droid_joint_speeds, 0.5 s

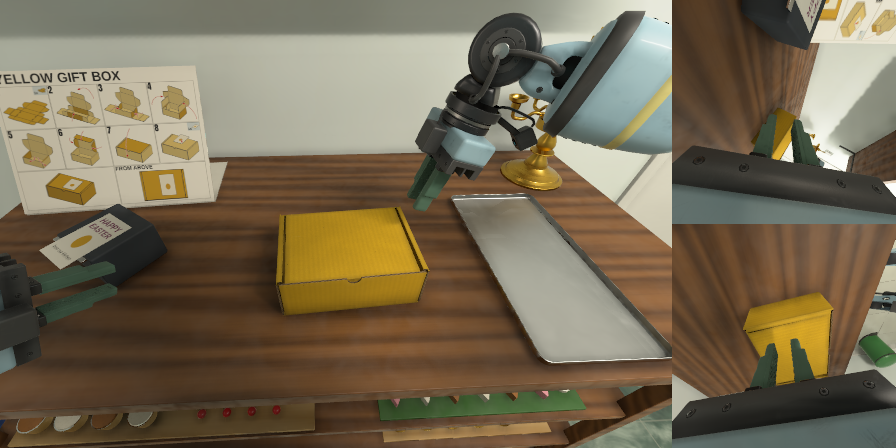R joints 132 43 -87 88 -71 86 -41, 569 -195 156, 1 30 -95, -100 4 0, 20. L joints 166 84 -145 135 -128 18 -48, 497 256 120, 71 -56 -43, 39 -19 90, 22. Torso joints 339. Base. Head -8 41. Camera 219 -12 428, 74 -11 -66, -14 -99 0

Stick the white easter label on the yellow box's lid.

[0.00, 0.00, 0.00, 0.00, 0.00, 0.00, 0.00, 0.82, 0.09, 0.24, -0.05, -0.25, 1.77, 0.02, -2.00, 0.80, 0.000, 0.000, 0.000, 0.000, 0.00, 0.00]
